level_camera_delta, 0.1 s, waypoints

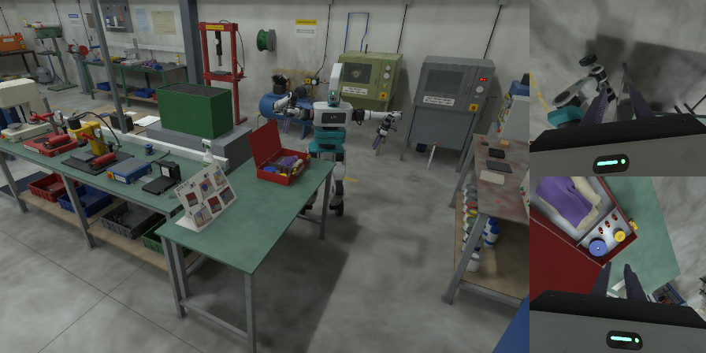R 148 859 2155, -22 91 -36, 25 -31 -92, 30. L 901 1069 2343, -29 95 6, -20 0 -98, 50. Base. Camera 1219, 0 50 87, 100 0 0

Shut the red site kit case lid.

R456447528486483505500 L501500500500501500500 B500500500
